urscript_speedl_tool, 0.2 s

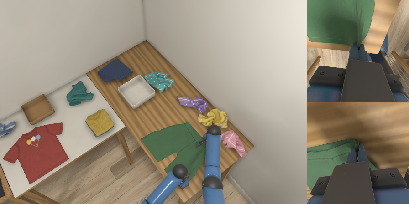R 272 1541 607, 0 100 0, 56 0 -83, 8. L 86 1523 375, 6 100 -3, 56 -5 -83, 4. Base. Camera 2378, -4 85 52, 100 5 0

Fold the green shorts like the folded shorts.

speedl(in_tool([0.000, -0.024, -0.061, 0.00, 0.00, 0.00]), a=5) # right
rq_move(243) # right
speedl(in_tool([-0.001, -0.039, -0.110, -0.22, 0.12, 0.00]), a=5) # left
rq_move(238) # left
set_base([0.000, 0.000, 0.00])
